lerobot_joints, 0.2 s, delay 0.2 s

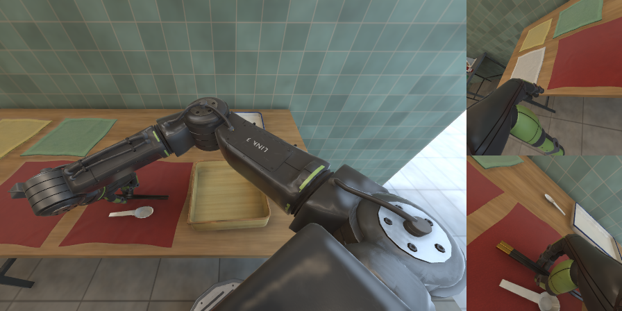R joints 91 -4 -99 82 60 -101 121, 495 60 47, 2 -2 -100, 81 -58 2, 10, tips 15 32 124, 24 58 126, 7 58 125, -10 43 56, -22 42 51. L joints 45 63 -10 88 63 -88 3, 507 497 159, 0 1 -100, -100 -1 0, 96, tips 15 12 123, 21 -106 124, 4 -106 125, -13 -107 122, -28 -104 102. Torso joints 347. Base. Head -36 46. Camera 88 -44 497, 57 -41 -72, -58 -81 0
{"right_j1.pos": 91.1, "right_j2.pos": -3.8, "right_j3.pos": -99.5, "right_j4.pos": 82.4, "right_j5.pos": 59.7, "right_j6.pos": -101.2, "right_j7.pos": 121.2, "right_grip.pos": 11, "right_thumb_x.pos": 15.2, "right_thumb_y.pos": 32.2, "right_thumb_z.pos": 124.4, "right_index_x.pos": 23.8, "right_index_y.pos": 57.6, "right_index_z.pos": 125.6, "right_middle_x.pos": 6.7, "right_middle_y.pos": 57.6, "right_middle_z.pos": 125.4, "right_ring_x.pos": -10.0, "right_ring_y.pos": 43.3, "right_ring_z.pos": 55.8, "right_little_x.pos": -22.0, "right_little_y.pos": 42.2, "right_little_z.pos": 51.1, "left_j1.pos": 44.8, "left_j2.pos": 63.4, "left_j3.pos": -9.8, "left_j4.pos": 88.1, "left_j5.pos": 62.6, "left_j6.pos": -88.4, "left_j7.pos": 2.5, "left_grip.pos": 100, "left_thumb_x.pos": 15.0, "left_thumb_y.pos": 12.0, "left_thumb_z.pos": 123.1, "left_index_x.pos": 21.1, "left_index_y.pos": -105.6, "left_index_z.pos": 124.2, "left_middle_x.pos": 3.9, "left_middle_y.pos": -106.2, "left_middle_z.pos": 125.3, "left_ring_x.pos": -12.6, "left_ring_y.pos": -106.9, "left_ring_z.pos": 121.5, "left_little_x.pos": -28.2, "left_little_y.pos": -104.4, "left_little_z.pos": 102.2, "t1.pos": 346.8, "forward.pos": 0.0, "left.pos": 0.0, "turn_left.pos": 0.0, "pan.pos": -35.5, "tilt.pos": 45.8}

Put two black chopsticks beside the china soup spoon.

{"right_j1.pos": 87.6, "right_j2.pos": -3.8, "right_j3.pos": -97.5, "right_j4.pos": 82.0, "right_j5.pos": 55.8, "right_j6.pos": -102.7, "right_j7.pos": 120.2, "right_grip.pos": 0, "right_thumb_x.pos": 15.8, "right_thumb_y.pos": 46.2, "right_thumb_z.pos": 120.4, "right_index_x.pos": 22.4, "right_index_y.pos": 50.5, "right_index_z.pos": 123.2, "right_middle_x.pos": 5.9, "right_middle_y.pos": 50.3, "right_middle_z.pos": 122.2, "right_ring_x.pos": -10.2, "right_ring_y.pos": 43.5, "right_ring_z.pos": 55.7, "right_little_x.pos": -21.4, "right_little_y.pos": 41.3, "right_little_z.pos": 51.7, "left_j1.pos": 44.7, "left_j2.pos": 63.4, "left_j3.pos": -9.8, "left_j4.pos": 88.1, "left_j5.pos": 62.6, "left_j6.pos": -88.3, "left_j7.pos": 2.5, "left_grip.pos": 100, "left_thumb_x.pos": 15.0, "left_thumb_y.pos": 12.0, "left_thumb_z.pos": 123.1, "left_index_x.pos": 21.1, "left_index_y.pos": -105.6, "left_index_z.pos": 124.2, "left_middle_x.pos": 3.9, "left_middle_y.pos": -106.2, "left_middle_z.pos": 125.3, "left_ring_x.pos": -12.6, "left_ring_y.pos": -106.9, "left_ring_z.pos": 121.5, "left_little_x.pos": -28.2, "left_little_y.pos": -104.4, "left_little_z.pos": 102.2, "t1.pos": 347.1, "forward.pos": 0.0, "left.pos": 0.2, "turn_left.pos": 0.0, "pan.pos": -35.5, "tilt.pos": 45.8}
